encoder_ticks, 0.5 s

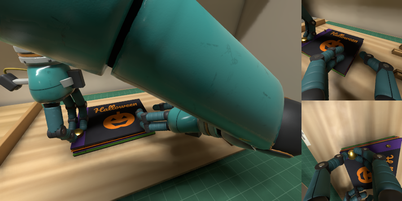R joints 100 21 -91 81 -86 73 -91, 437 66 53, -2 0 -100, 99 -17 -2, 13, tips 0 -16 144, 12 12 146, -12 16 146. L joints 97 -16 -108 65 -139 108 46, 450 -114 55, 83 43 -37, 45 -89 -1, 38, tips 0 28 146, 12 -27 147, -12 -26 146. Torso joints 471. Base. Head -19 30. Camera 193 -28 246, 82 -28 -50, -32 -95 0
3190,2284,1018,2964,1067,2878,1014,13,0,-16,144,12,12,146,-12,16,146,3154,1869,825,2785,469,3279,2568,38,0,28,146,12,-27,147,-12,-26,146,471,0,0,2048,1837,2390

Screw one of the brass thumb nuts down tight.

3198,2288,1008,2971,1071,2867,1732,0,0,7,133,12,-6,137,-12,-5,136,3151,1870,824,2786,469,3274,2573,38,0,28,146,12,-27,147,-12,-27,147,470,0,0,2048,1837,2390
